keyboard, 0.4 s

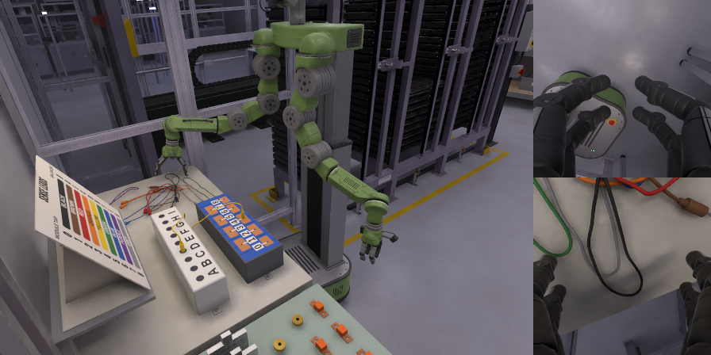R -526 725 1405, -22 98 -4, -93 -22 -29, 126, tips 18 -73 147, 18 72 147, -18 72 147, -18 -72 147. L 363 916 948, 0 100 -1, -58 0 -81, 24, tips 18 20 146, 18 -20 147, -18 -20 147, -18 20 147. Base. Camera 1586, -3 49 87, 100 6 0

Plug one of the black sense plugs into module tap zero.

R> r8 s1 x15 thumb 0 13 0 index 0 -12 0 middle 0 -10 0 ring 0 10 0 L> x1
